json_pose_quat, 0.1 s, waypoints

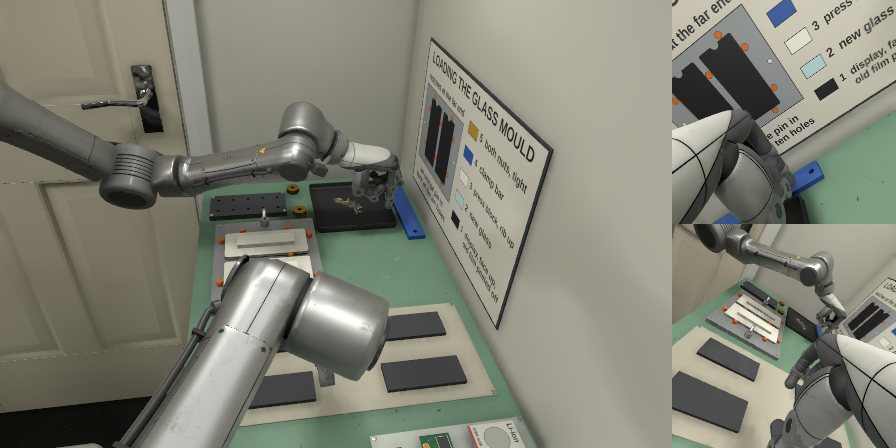R 622 -73 93, 2 12 -99, 17 98 12, 24, tips 15 23 122, 17 79 123, 7 47 80, -11 43 71. L 801 306 63, 31 -3 -95, -95 -3 -31, 0, tips 22 -48 87, 19 -52 134, 7 -47 80, -11 -43 72. Base. Camera 556 -504 611, 14 80 -58, 99 -16 2
{"right": {"position": [0.622, -0.073, 0.093], "rotation": [0.006, 0.086, 0.994, 0.061], "gripper": 0.024, "thumb": [0.015, 0.023, 0.122], "index": [0.017, 0.079, 0.123], "middle": [0.007, 0.047, 0.080], "ring": [-0.011, 0.043, 0.071]}, "left": {"position": [0.801, 0.306, 0.063], "rotation": [0.101, -0.707, 0.689, -0.124], "gripper": 0.000, "thumb": [0.022, -0.048, 0.087], "index": [0.019, -0.052, 0.134], "middle": [0.007, -0.047, 0.080], "ring": [-0.011, -0.043, 0.072]}, "base": [0.000, 0.000, 0.000]}

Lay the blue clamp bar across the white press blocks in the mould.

{"right": {"position": [0.623, -0.073, 0.093], "rotation": [0.006, 0.084, 0.995, 0.059], "gripper": 0.025, "middle": [0.007, 0.047, 0.079], "ring": [-0.011, 0.044, 0.071]}, "left": {"position": [0.839, 0.297, 0.051], "rotation": [0.132, -0.632, 0.745, -0.167], "thumb": [0.023, -0.048, 0.087], "index": [0.018, -0.052, 0.135]}}
